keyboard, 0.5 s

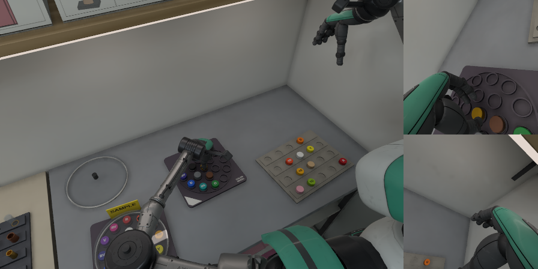R 354 397 688, 0 100 0, -24 0 97, 96, tips 15 -12 123, 21 106 124, 4 106 125, -13 107 122, -28 104 102. L -6 767 574, -1 100 0, -25 0 -97, 31, tips 15 -24 124, 24 -70 125, 6 -70 125, -10 -41 66, -21 -39 60. Base. Camera 821, -2 73 68, 100 3 0

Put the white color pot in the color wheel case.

L> d105 r23 w13 e3 z3 thumb 0 1 0 index 0 -2 0 middle 0 -1 0
